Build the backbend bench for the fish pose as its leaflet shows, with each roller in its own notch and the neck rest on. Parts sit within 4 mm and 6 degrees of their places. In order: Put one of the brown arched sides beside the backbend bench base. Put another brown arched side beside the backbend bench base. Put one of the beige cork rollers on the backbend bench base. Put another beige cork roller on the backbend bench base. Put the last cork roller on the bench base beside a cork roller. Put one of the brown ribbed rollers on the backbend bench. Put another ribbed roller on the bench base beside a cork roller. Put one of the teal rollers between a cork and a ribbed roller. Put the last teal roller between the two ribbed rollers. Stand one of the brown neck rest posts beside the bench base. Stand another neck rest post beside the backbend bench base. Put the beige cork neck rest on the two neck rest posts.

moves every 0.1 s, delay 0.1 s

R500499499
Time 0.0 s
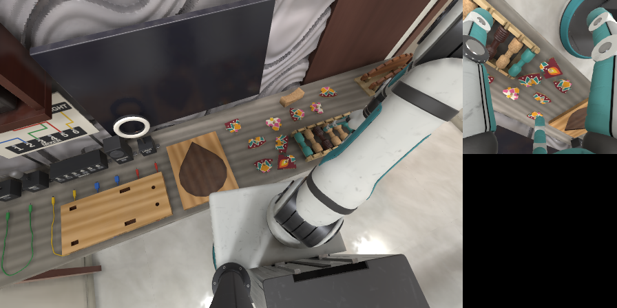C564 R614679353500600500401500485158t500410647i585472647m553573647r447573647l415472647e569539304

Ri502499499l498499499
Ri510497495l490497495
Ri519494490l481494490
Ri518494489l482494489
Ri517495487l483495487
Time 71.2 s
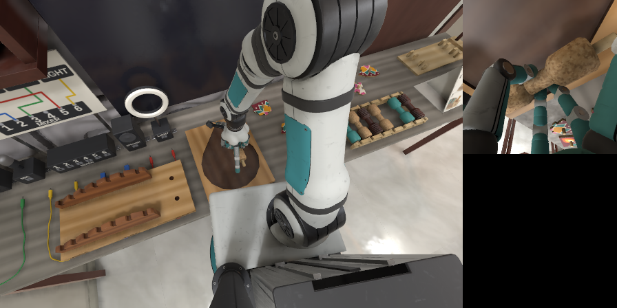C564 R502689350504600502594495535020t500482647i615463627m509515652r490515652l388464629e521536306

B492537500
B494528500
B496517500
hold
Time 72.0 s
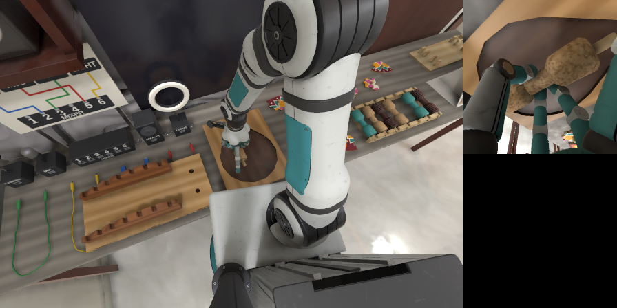C564 R503689350504600502594496535020t500482647i615463627m509515652r490515652l388464629e521536306

hold
hold
R498488498
R493476495
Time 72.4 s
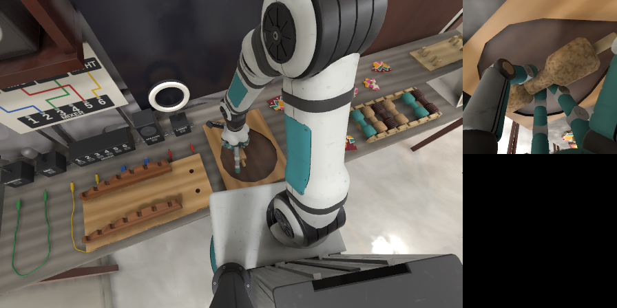C564 R502688350504600501594495535020t500482647i615463627m509515652r490515652l388464629e522535305

R483471490
R472473485
R462478480
R457483477
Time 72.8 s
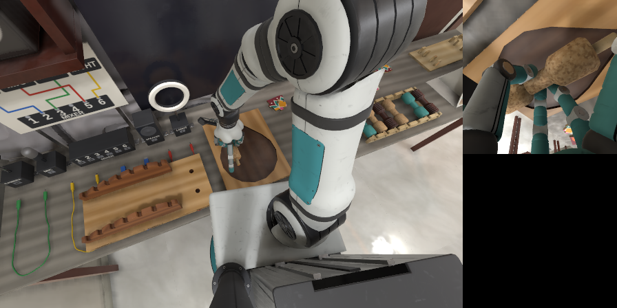C564 R492677346504600502594495535020t500482647i615463627m509515652r490515652l388464629e522531294

R454488476499500501500
R453491475
R453494475
R452496475499500502500
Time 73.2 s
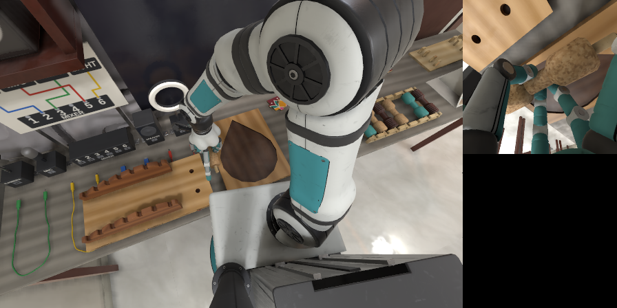C564 R472672335504600502594495535020t500482647i615463627m509515652r490515652l388464629e517531290

R452496475
R452496475
R452496475499500501500
R452496475
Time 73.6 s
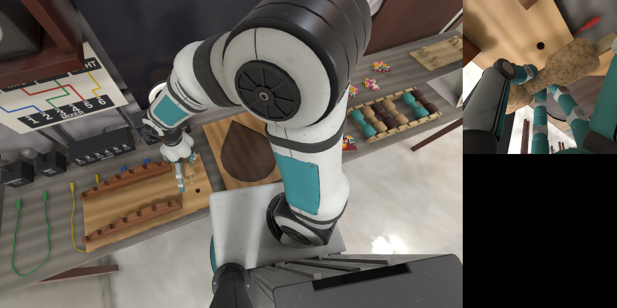C564 R453671326504600501594496535020t500482647i615463627m509515652r490515652l388464629e510533288

R453496475
R453496475499500502500
R452496475
R452496475
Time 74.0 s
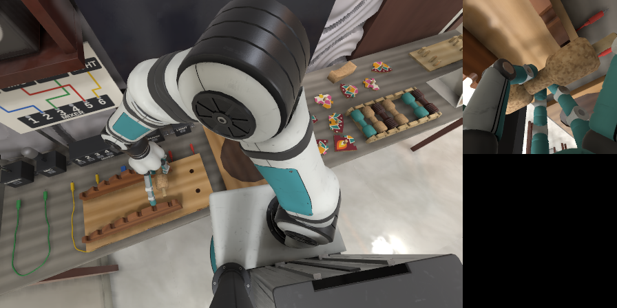C564 R432669315503600501594497535020t500482647i615463627m509515652r490515652l388464629e500537286

R453496475499500501500
R453495476
R453495476
R453496475
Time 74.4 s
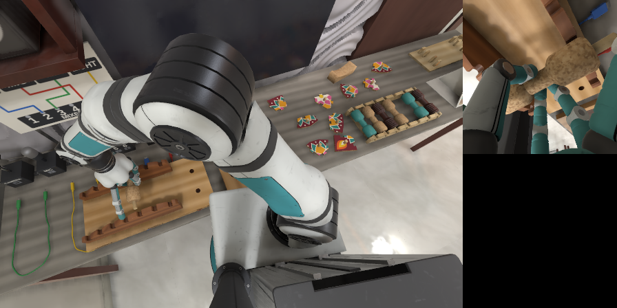C564 R408667303502600500594498535020t500482647i615463627m509515652r490515652l388464629e485546283

R453498475499500502500
R453500475
R454505476
R456510477
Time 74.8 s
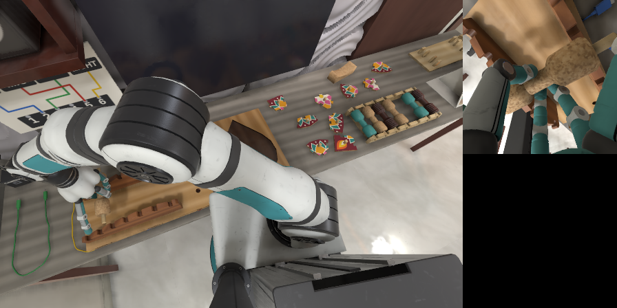C564 R389667293501600499594499535020t500482647i615463627m509515652r490515652l388464629e476554280

R463517480
R470522484
R478529488
R486534492
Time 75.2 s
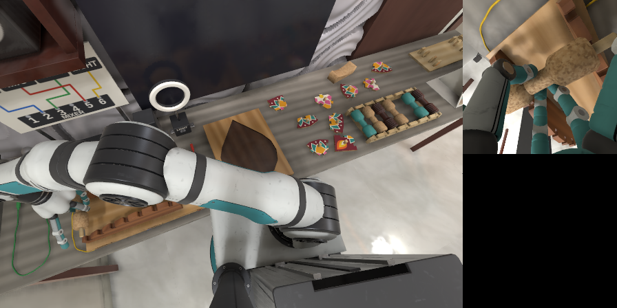C564 R372675284501600499594499535020t500482647i615463627m509515652r490515652l388464629e464569277

R494531496
R499524499
R501512500
R501503500
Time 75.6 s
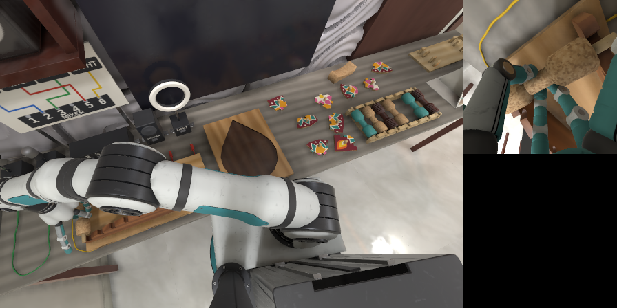C564 R368688282501600499594499535020t500482647i615463627m509515652r490515652l388464629e459580277

R501499500500500501500
hold
hold
hold
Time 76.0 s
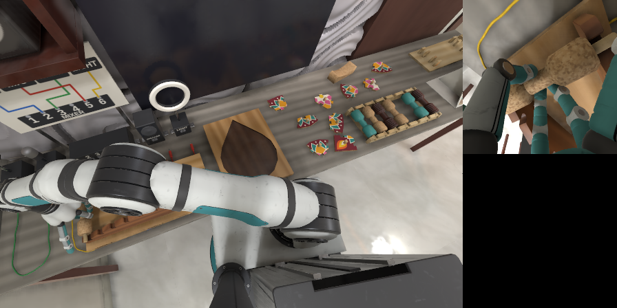C564 R367689282500600499594500535020t500482647i615463627m509515652r490515652l388464629e459580277

hold
hold
R502498501
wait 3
R501500500
R502501500
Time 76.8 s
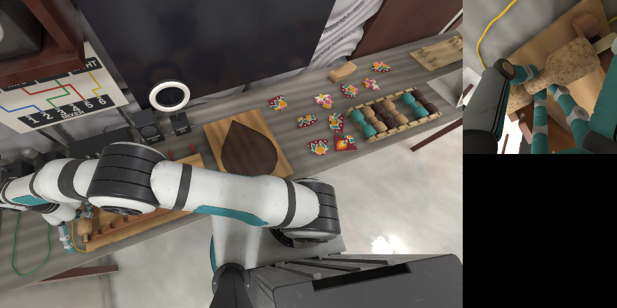C564 R368689282500600499594500535020t500482647i615463627m509515652r490515652l388464629e459579277

R502503501
R501503501
R501503500
R501503500
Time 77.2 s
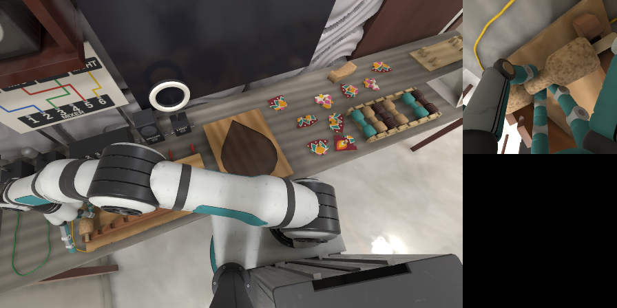C564 R368691283500600499594500535020t500482647i615463627m509515652r490515652l388464629e458580277

R501503500
R501503500
R501503500
R501504499
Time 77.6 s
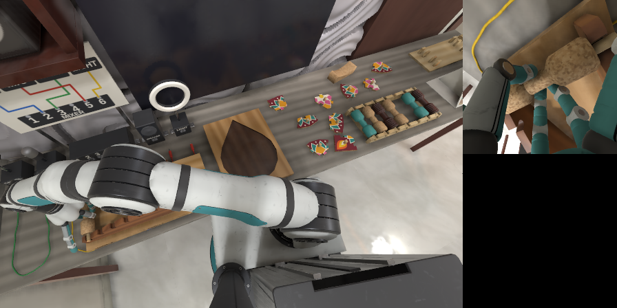C564 R368693283500600499594500535020t500481647i615463627m509515652r490515652l388464629e458581277

R502504499
R502503500
R501502500
hold
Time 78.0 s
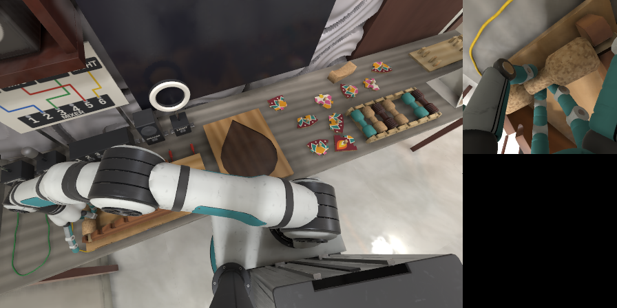C564 R368695283500600499594500535020t500482646i615463627m509515652r490515652l388464629e457583277

hold
Rt500500501i498500502m497492497r502493497
R501499500t500501500i499500501m499497499r501497499
Rt500501500i500500499m500501500r500501500
R501498500t500501499i501500499m501502500r499502500
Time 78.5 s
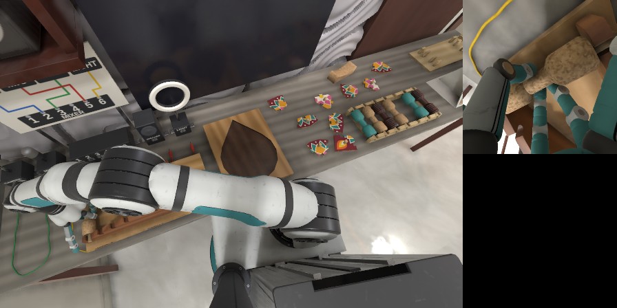C564 R368695283500600499594500535021t500479648i614463628m509514652r490515652l388464629e457583277

hold
Rt500500499m501501499r499501499
R501496500t500497499m502502499r498502499
R501493500t500493499i499500501m504504497r496504497
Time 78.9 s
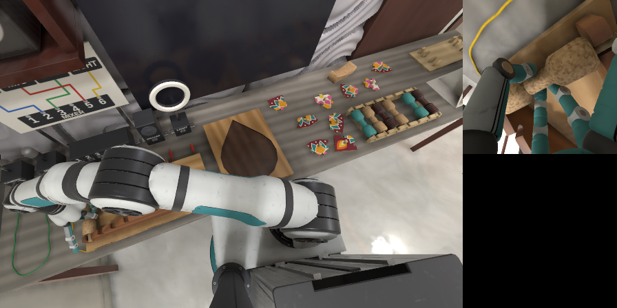C564 R368695283500600499594500535024t500479647i615463627m510517652r490517652l388464629e457583277

R501486500t500490499m506505497r495505497l499500500
R502479500t500491500i499500502m505505497r495505497l500500501
R507472503t500496500m503503498r497503498l500500501
R514469506t500500501m501501499r499500499
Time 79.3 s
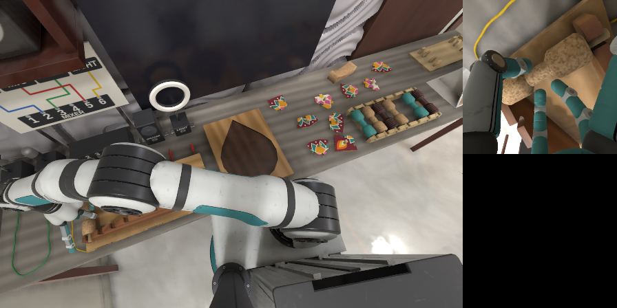C564 R368689283500600499594500535038t500470646i614463627m515521648r485521648l387463629e459579277

R525471511t500502500m500499499
R536476517t500503500
R544483521t500503500
R548489522500499499500t500503500
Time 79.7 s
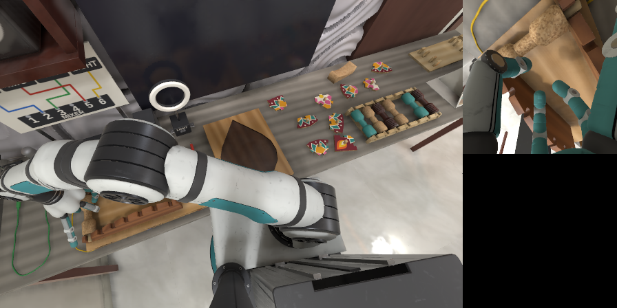C564 R380677289500600499594501535038t500471647i612463630m515521647r484521647l388463630e470560280

R549494523t500503500l500500499
R549497523
R550498523l499500499
R551499524501501499500l498499498
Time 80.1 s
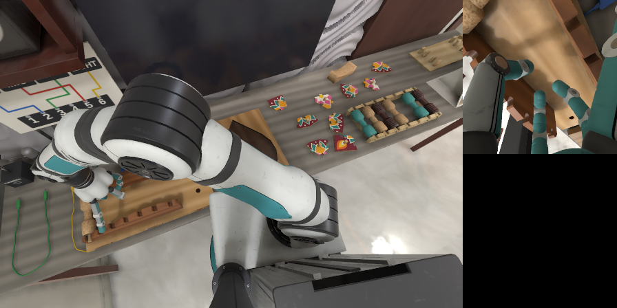C564 R402675299500600499593500536036t500474647i612463630m515521647r484521647l390464632e483548283

R550500524
R550500523501500498500l496499496
R550500523
R550500523
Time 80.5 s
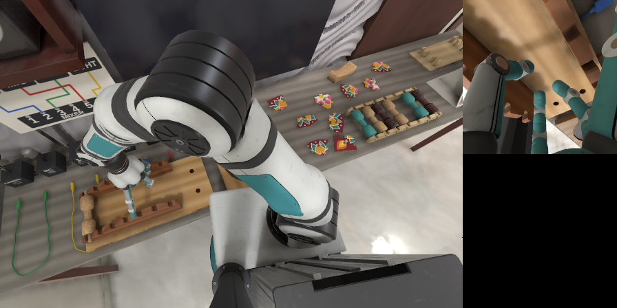C564 R424675309501600500594499535036t500474647i612463630m515521647r484521647l390464631e494540287

R550499523
R550499523
R550500523
R550500523501500498500
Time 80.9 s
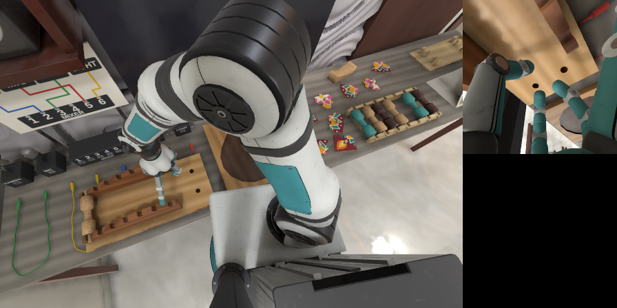C564 R445675319501600500594499535036t500474647i612463630m515521647r484521647l389464631e506535289

R550500523
R549500523
R550500523
R550500523
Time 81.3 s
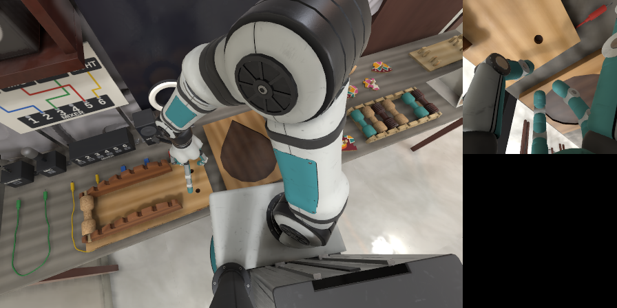C564 R464675328502600500594498535036t500474647i612463630m515521647r484521647l389464631e513533290

R550500523501500499500
R551500522501500498500
R551499522
R551500521
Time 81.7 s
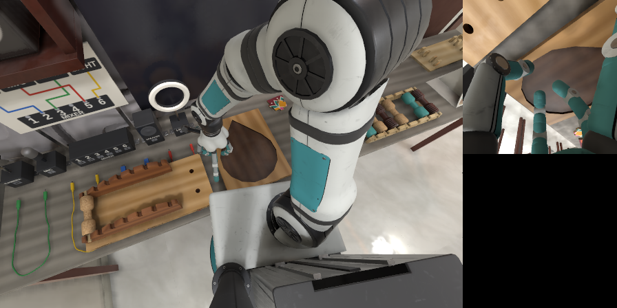C564 R486676338503600500594497535036t500474647i612463630m515521647r484521647l389464631e522531292

R551500520
R551500520
R552500519501500498500
R553500518
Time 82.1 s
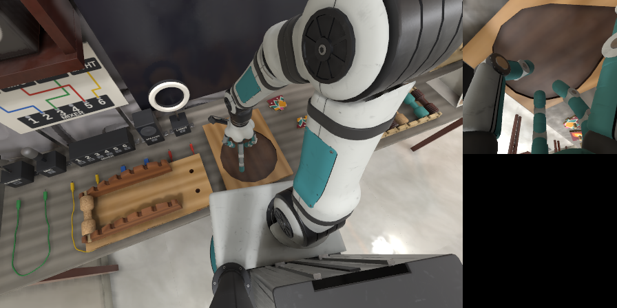C564 R508676347503600500594497535036t500474647i612463630m515521647r484521647l389464631e529530293

R553500517
R553500517
R553500516501500498500
R554499515
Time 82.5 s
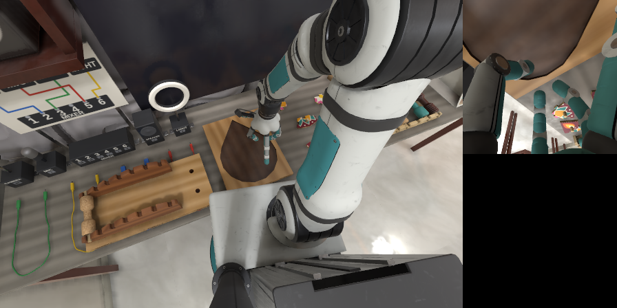C564 R531676355504600501594496535036t500474647i612463630m515521647r484521647l389464631e536530296

R554499515
R554500514
R554500514501500498500
R554500515
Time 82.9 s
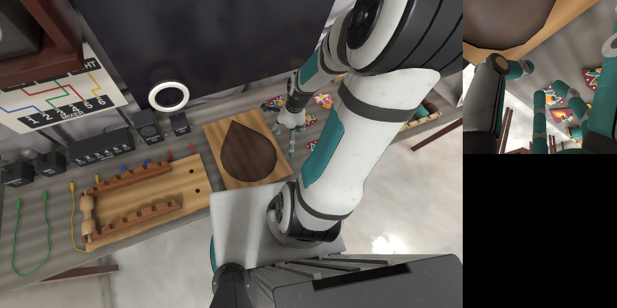C564 R554677361505600501594495535036t500474647i612463630m515521647r484521647l389464631e543532300

R553500515
R554500514
R554500514500500498500
R554500514
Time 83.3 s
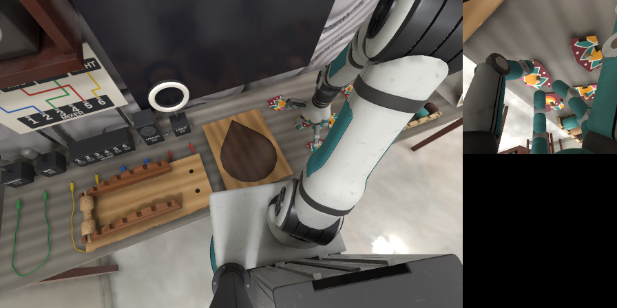C564 R578677367505600502593494535036t500474647i612463630m515521647r484521647l389464631e552535306

R553500514
R553500514
R553500514501500498500
R553500514
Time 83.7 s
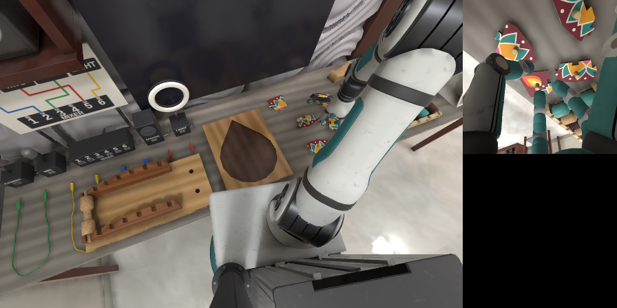C564 R604677374507600502593493535036t500474647i612463630m515521647r484521647l389464631e565542313

R553501513
R552503512
R549506512
R543507510
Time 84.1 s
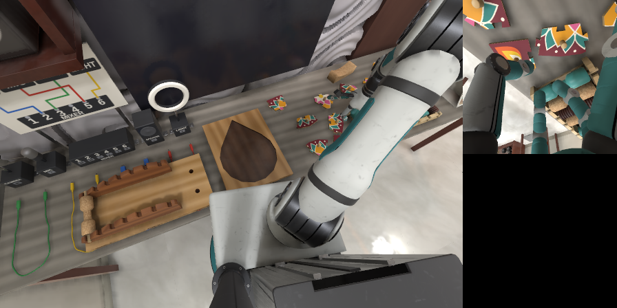C564 R625678379507600502593492535036t500474647i612463630m515521647r484521647l389464631e574548317

R525505506
R507501501
R499498499
hold
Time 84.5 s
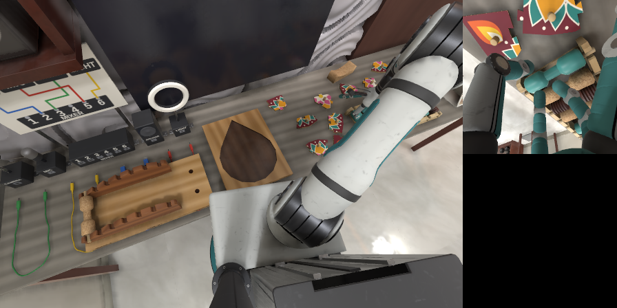C564 R636681382507600502593492535036t500474647i612463630m515521647r484521647l389464631e580555319

hold
hold
R498499499
hold
R498499498
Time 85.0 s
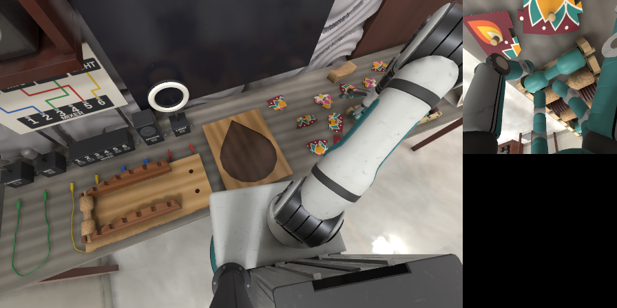C564 R636681382508600503593492535036t500474647i612463630m515521647r484521647l389464631e580554319

hold
R499499499
hold
R506503501
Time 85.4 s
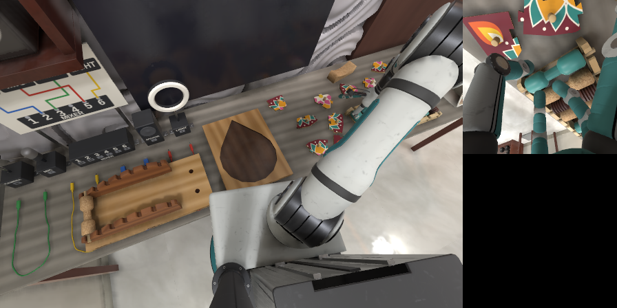C564 R636681382508600503593492535036t500474647i612463630m515521647r484521647l389464631e580554319

R517509503
R520514504
R515516503
R507513501
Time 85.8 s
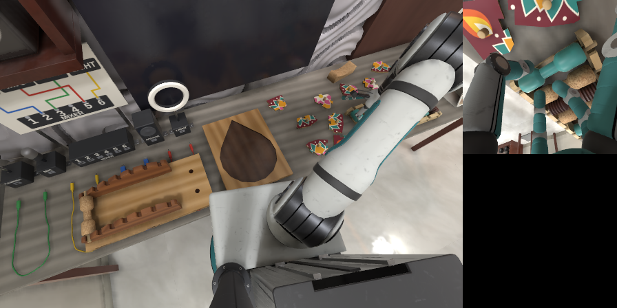C564 R643687384508600502593492535036t500474647i612463630m515521647r484521647l389464631e585561322

hold
R500499499
hold
hold
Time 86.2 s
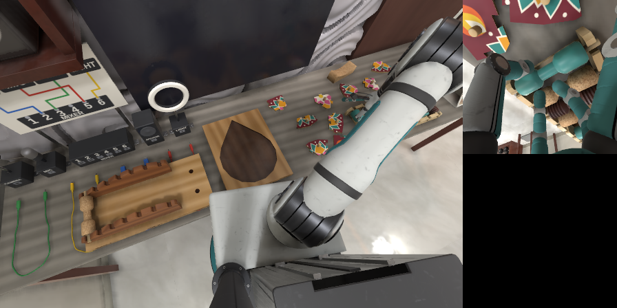C564 R644688384508600503593492535036t500474647i612463630m515521647r484521647l389464631e586562323

B501496500
R499499499 B503484500
B507468500
B509457500
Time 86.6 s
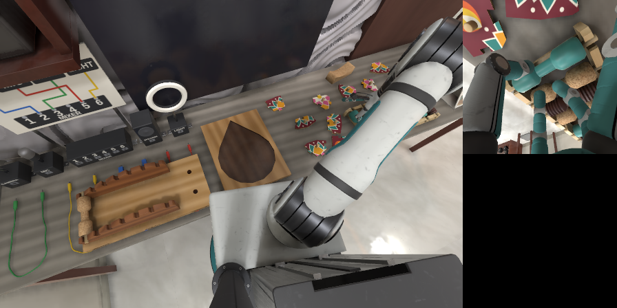C564 R645688384509600503593491535036t500474647i612463630m515521647r484521647l389464631e586562323

B509456500
B508463500
B505476500
hold
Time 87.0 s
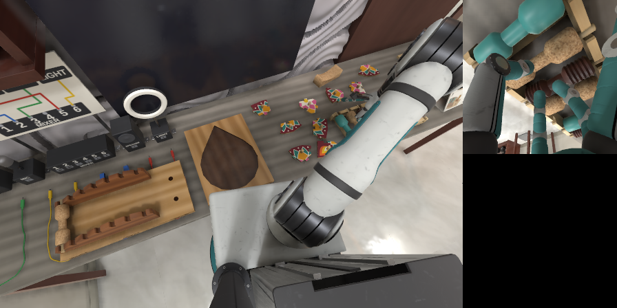C564 R643689384508600503593492535036t500474647i612463630m515521647r484521647l389464631e583562322

hold
hold
hold
hold
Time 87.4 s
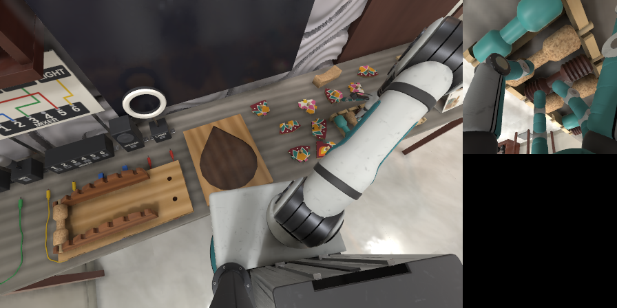C564 R644688384508600503593492535036t500474647i612463630m515521647r484521647l389464631e586562323

hold
hold
hold
R499508499
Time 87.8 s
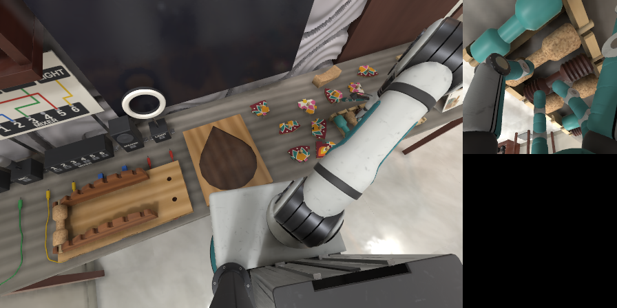C564 R644688384508600503593492535036t500474647i612463630m515521647r484521647l389464631e586562323

R499517499
R498523499
R499524499
R499522498500501500500
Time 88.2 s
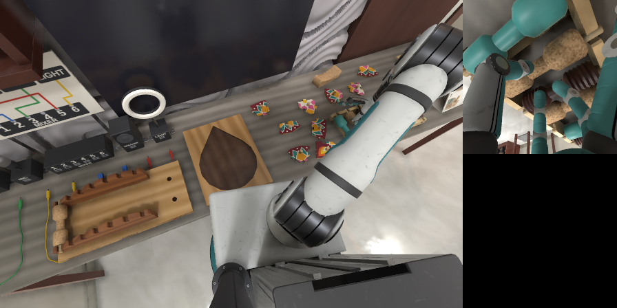C564 R644697384508600503593492535036t500474647i612463630m515521647r484521647l389464631e587566325

R499516499
R499508499
hold
hold
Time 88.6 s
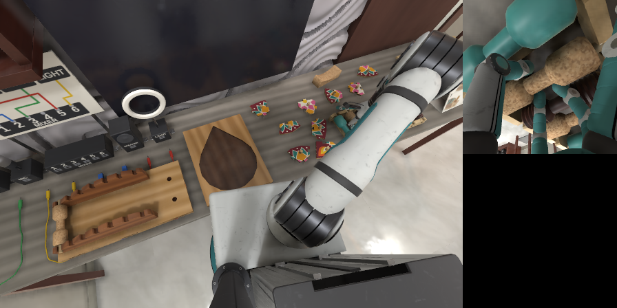C564 R644703384508600502594492534036t500474647i612463630m515521646r484521647l389464631e589570327

hold
Rt500507500i505498494m495494500r505493500l494498494
Rr505494500
Rt500506500i505498494m495494500r505494500l494498494
Rt500504500i505499494m495493500r505494500l497499497
